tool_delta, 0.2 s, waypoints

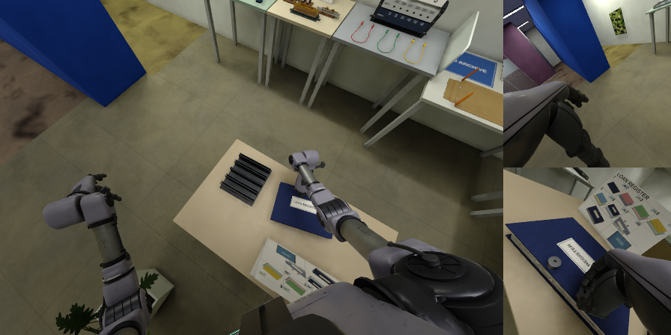R 281 934 230, 0 100 1, -7 1 -100, 18, tips 15 30 124, 22 63 125, 5 61 125, -12 43 56, -28 40 51. L -555 654 169, 0 99 15, 70 11 -70, 96, tips 15 12 123, 26 -105 124, 5 -106 125, -16 -106 122, -40 -102 103. Base. Camera 1766, 0 93 36, 100 0 0

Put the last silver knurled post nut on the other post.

R499501503500500500485t501517495i500493497m500492497r500500500l500499501 L500500500t500500500i500500500m500500500 B500500500
